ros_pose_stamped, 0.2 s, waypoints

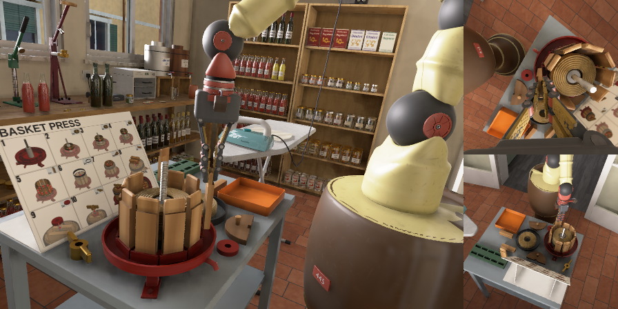R 445 -148 221, 1 0 -100, 98 -19 1, 8. Base. Camera 644 467 460, -36 -89 -29, -93 34 11
pose: {position: {x: 0.4454, y: -0.1482, z: 0.2206}, orientation: {x: 0.770, y: 0.638, z: 0.002, w: 0.002}}
gripper: {position: 0.0080}
base: {forward: 0.0000, left: 0.0000, turn_left: 0.000}

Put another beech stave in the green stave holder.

pose: {position: {x: 0.4291, y: -0.1477, z: 0.2473}, orientation: {x: 0.765, y: 0.644, z: 0.001, w: 0.002}}
gripper: {position: 0.0002}
base: {forward: 0.0000, left: -0.0001, turn_left: 0.000}
